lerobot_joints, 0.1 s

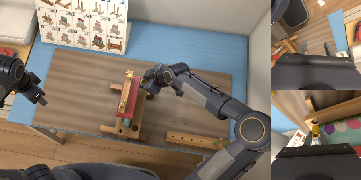R joints 20 47 41 99 -34 37 -41, 509 -42 174, 13 50 -86, -96 27 1, 25. L joints -35 -3 -38 112 -23 71 -25, 342 300 309, -1 0 -100, 50 87 0, 60. Torso joints 549. Base. Camera 110 -91 1166, 34 7 -94, 18 -98 -1
{"right_j1.pos": 20.1, "right_j2.pos": 47.0, "right_j3.pos": 40.7, "right_j4.pos": 98.9, "right_j5.pos": -33.8, "right_j6.pos": 37.0, "right_j7.pos": -41.2, "right_grip.pos": 22, "left_j1.pos": -34.9, "left_j2.pos": -2.7, "left_j3.pos": -37.6, "left_j4.pos": 111.5, "left_j5.pos": -22.9, "left_j6.pos": 71.4, "left_j7.pos": -24.8, "left_grip.pos": 54, "t1.pos": 548.8, "forward.pos": 0.0, "left.pos": 0.0, "turn_left.pos": 0.0}

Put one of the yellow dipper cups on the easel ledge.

{"right_j1.pos": 20.3, "right_j2.pos": 47.6, "right_j3.pos": 40.7, "right_j4.pos": 98.8, "right_j5.pos": -34.5, "right_j6.pos": 36.7, "right_j7.pos": -41.0, "right_grip.pos": 0, "left_j1.pos": -34.9, "left_j2.pos": -2.7, "left_j3.pos": -37.6, "left_j4.pos": 111.6, "left_j5.pos": -22.9, "left_j6.pos": 71.4, "left_j7.pos": -24.7, "left_grip.pos": 54, "t1.pos": 549.0, "forward.pos": 0.0, "left.pos": 0.0, "turn_left.pos": 0.0}
